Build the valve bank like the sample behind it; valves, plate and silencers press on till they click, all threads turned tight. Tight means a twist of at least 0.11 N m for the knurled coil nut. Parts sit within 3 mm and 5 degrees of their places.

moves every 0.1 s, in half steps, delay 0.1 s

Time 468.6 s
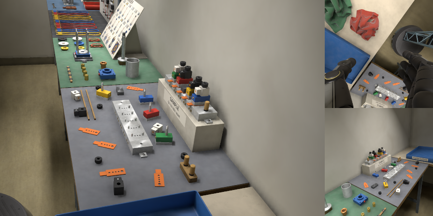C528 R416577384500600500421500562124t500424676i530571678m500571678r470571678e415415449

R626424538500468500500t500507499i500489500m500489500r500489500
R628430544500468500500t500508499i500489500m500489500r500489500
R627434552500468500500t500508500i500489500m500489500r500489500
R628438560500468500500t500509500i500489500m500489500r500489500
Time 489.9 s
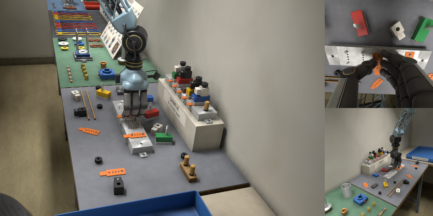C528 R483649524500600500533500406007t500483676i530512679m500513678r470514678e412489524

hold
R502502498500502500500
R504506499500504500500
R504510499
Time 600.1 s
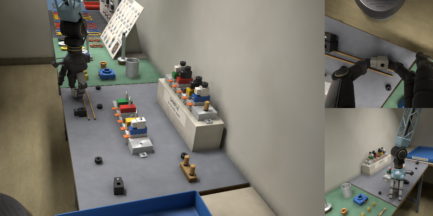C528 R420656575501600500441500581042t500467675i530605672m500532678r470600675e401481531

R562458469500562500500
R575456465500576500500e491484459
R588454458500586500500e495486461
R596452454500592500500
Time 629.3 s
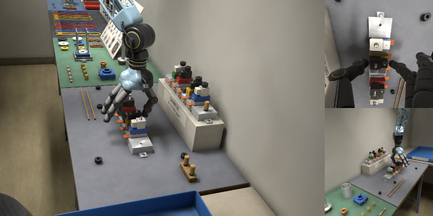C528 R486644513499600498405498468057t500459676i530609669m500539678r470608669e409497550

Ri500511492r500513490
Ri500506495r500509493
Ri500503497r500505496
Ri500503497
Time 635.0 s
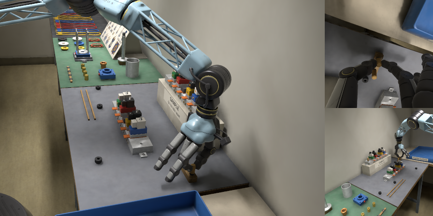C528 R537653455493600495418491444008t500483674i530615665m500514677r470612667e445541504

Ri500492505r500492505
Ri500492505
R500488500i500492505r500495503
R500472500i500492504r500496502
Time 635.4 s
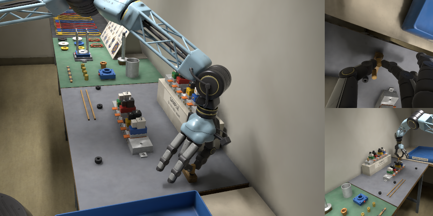C528 R537653455493600495418491444008t500483674i530605671m500514677r470604672e445541504

R493450505
R484434512
R460434531t500535479i500497501r500498501
R431444552
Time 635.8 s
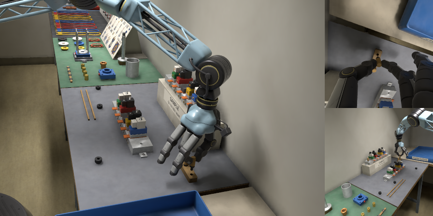C528 R536644456493600495418491444008t500483674i530597675m500514677r470600674e443534506

R410466571
R402486578
R398506578
R398516578
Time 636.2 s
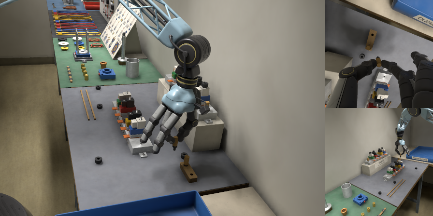C528 R519637469494600495417492444008t500483674i530595676m500514677r470598675e433515520

R408522573
R422526563
R442528545
R462524530
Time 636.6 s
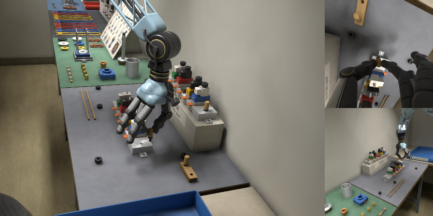C528 R500641484494600495418492444008t500483674i530595676m500514677r470598675e423504531

R480518516
hold
hold
hold
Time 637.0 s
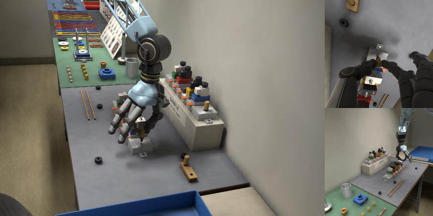C528 R495645488493600495418491444008t500483674i530595676m500514677r470598675e421503534

hold
R500502500
R500506500502500498500
R500510498
R498510498
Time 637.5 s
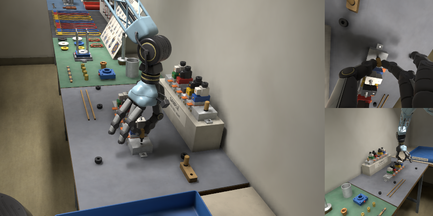C528 R495645488493600495418492444008t500483674i530595676m500514677r470598675e421503534

R498512502
R500512502500500498500
R500512500
R500510500
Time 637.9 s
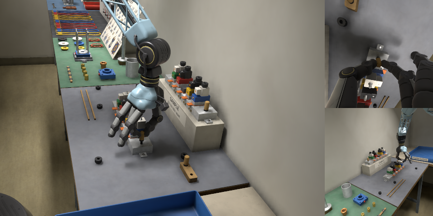C528 R495648488494600496418493444008t500483674i530595676m500514677r470598675e422504533

R500510500
R500510500
R500508500
R500508500
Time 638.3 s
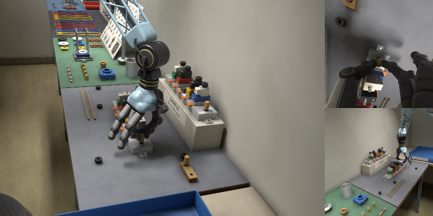C528 R495650488494600496417493444008t500483674i530595676m500514677r470598675e423505533

R500508500
R500510500
R500514500
R500516500
R500518500
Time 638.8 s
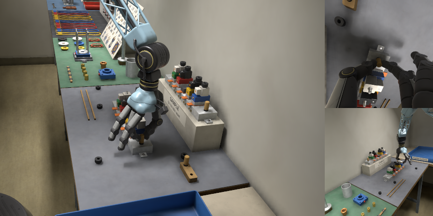C528 R495651488495600496417493444008t500484674i530595676m500515677r470598675e423506533

R500522500
R500524500
R500526500
R500530500
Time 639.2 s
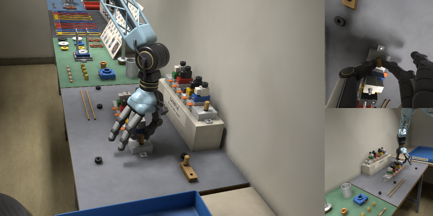C528 R495651488495600496417493444007t500484674i530595676m500515677r470598675e424506533

R502502500
R500502498
R500504498
hold
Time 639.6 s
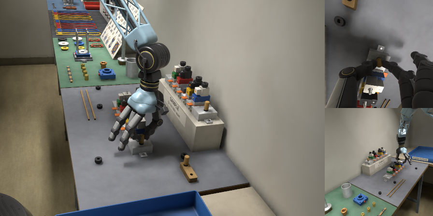C528 R495651488494600495417493444008t500484674i530595676m500515677r470598675e423506533

hold
hold
R500502498
R498498498
R498494498
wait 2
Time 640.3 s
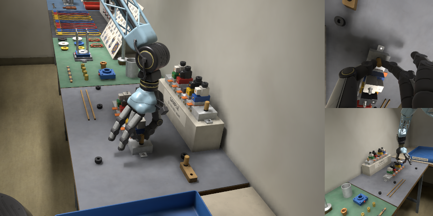C528 R495651488494600496417493444008t500484674i530595676m500515677r470598675e423506533

R500498500
hold
hold
hold
R500500500
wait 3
Rt500526487m500459476r500499500
Rt500508497m500486495
Rt500499500m500499500r500501500
Rm500500499r500501500
Rt500500499m500500499
Rt500500499
Rt500497500m500502500
Rt500497500
Rt500497500m500502500
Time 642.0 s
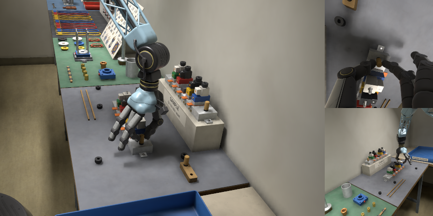C528 R495651488494600496417493444015t500480674i530595676m500518677r470599675e423506533

Ri500507497m500502500r500506497
Rt500499501i500516491m500503500r500514491
Rt500498501i500517490r500519488
Rt500498501i500516490r500517488
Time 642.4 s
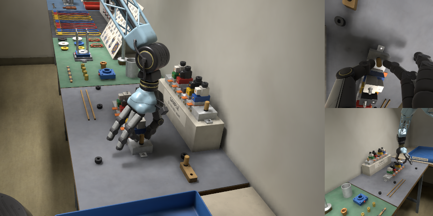C528 R495651488494600496417493444020t500478674i530605671m500521677r470608670e423506533

Rt500498501i500512491r500512491
Ri500510492r500507494
R500496500t500496501i500508494m500503501
R502482498500498500500t500495501m500504501r500502498
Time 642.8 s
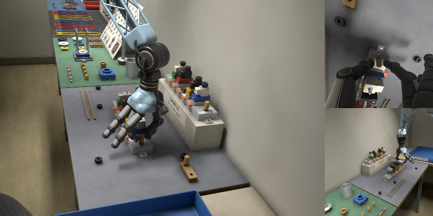C528 R495651488494600496417493444023t500476675i530621660m500522678r470623659e423506533

R509466493t500496500r500502498
R529460481500494500500r500503497
R550464470500490502500
R574470457500486502500m500501500
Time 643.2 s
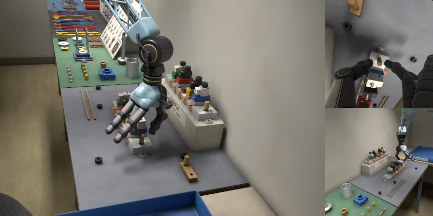C528 R499644485495600495419493441031t500472676i530625657m500526678r470622659e422504532

R591472449500482502500
R598476442500480500500
R598482444500480500500
R587490448500482500500
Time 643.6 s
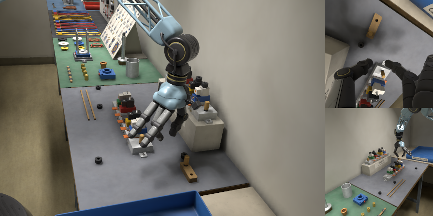C528 R517639475494600494427491432032t500471676i530624657m500526678r470622659e430512523

R574496457500486500500
R552506470500490498500
R532510482500494498500
R513508494
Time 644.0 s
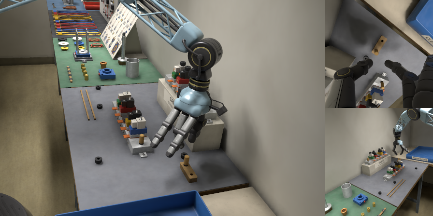C528 R531639467493600494434491425032t500471676i530624657m500526678r470622659e438524513

hold
R500500500
hold
R500504500
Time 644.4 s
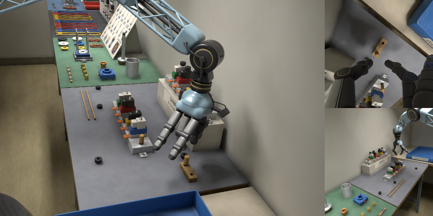C528 R532639466494600494435491425032t500471676i530624657m500526678r470622659e439525512

R500520500
R502536500
R504550500500500498500
R504554500
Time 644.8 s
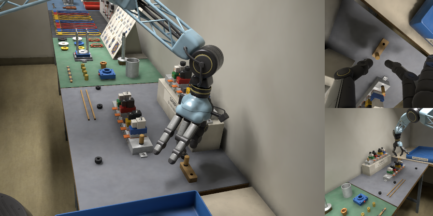C528 R533644466494600494435491425032t500471676i530624657m500526678r470622659e440528512

R500546502
R500532502
hold
R498504500
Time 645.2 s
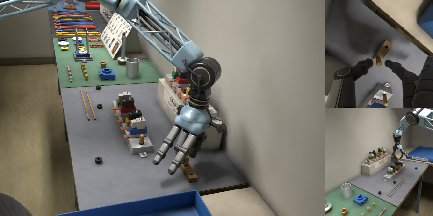C528 R533653466495600494435492425032t500471676i530624657m500526678r470622659e442532511

R500500500
hold
Rt500502500m500497499r500502498
Rt500505500m500494499
Rm500495500
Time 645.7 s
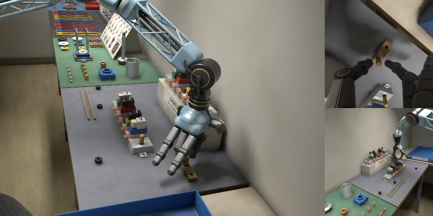C528 R533653466495600494435492425031t500472676i530624657m500526678r470622659e442533511

Rt500504500m500496500r500503497
Rt500504500m500496500
Rt500504500m500495500
Rt500504500
